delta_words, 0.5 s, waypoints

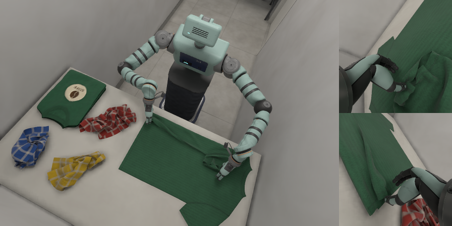R -16 1028 476, 0 100 1, -8 1 -100, 40, tips 12 13 104, 18 66 105, 4 66 105. L 382 1036 171, 0 100 0, 57 0 82, 40, tips 13 -13 104, 18 -66 105, 3 -66 105. Base. Camera 1898, 9 89 45, 99 -10 0

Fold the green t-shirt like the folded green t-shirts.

R left 18 up 49 near 40 tipaway 0 open 1t500499500i500500500m500500500 L left 18 up 50 near 40 tipaway 0t500500500i500500500m500500500
